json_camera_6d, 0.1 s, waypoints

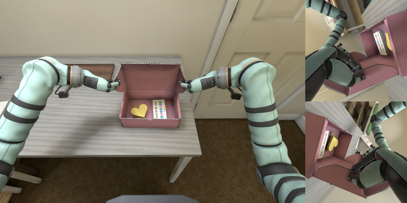R 114 -66 505, -41 -25 88, -87 39 -30, 0, tips 14 33 103, 18 43 105, 4 43 104. L -133 -69 507, 43 -24 87, -86 -41 31, 0, tips 14 -33 104, 19 -42 105, 3 -43 105. Base. Head 0 43. Camera 1333, 0 -61 -79
{"right": {"position": [0.114, -0.066, 0.505], "rotation": [0.264, 0.887, 0.379, -0.871, 0.388, -0.301], "gripper": 0.000, "thumb": [0.014, 0.033, 0.103], "index": [0.018, 0.043, 0.105], "middle": [0.004, 0.043, 0.104]}, "left": {"position": [-0.133, -0.069, 0.507], "rotation": [-0.275, 0.881, 0.385, -0.859, -0.405, 0.313], "gripper": 0.000, "thumb": [0.014, -0.033, 0.104], "index": [0.019, -0.042, 0.105], "middle": [0.003, -0.043, 0.105]}, "base": [0.000, 0.000, 0.000], "head": [-0.002, 0.753]}

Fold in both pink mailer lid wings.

{"right": {"position": [0.091, -0.063, 0.503], "rotation": [0.165, 0.919, 0.357, -0.952, 0.243, -0.184], "gripper": 0.000, "thumb": [0.016, 0.056, 0.092], "index": [0.016, 0.025, 0.096], "middle": [0.004, 0.036, 0.100]}, "left": {"position": [-0.110, -0.065, 0.505], "rotation": [-0.178, 0.915, 0.362, -0.944, -0.262, 0.198], "gripper": 0.000, "thumb": [0.017, -0.056, 0.093], "index": [0.016, -0.028, 0.096], "middle": [0.004, -0.035, 0.100]}, "base": [0.000, 0.000, 0.000], "head": [-0.007, 0.762]}
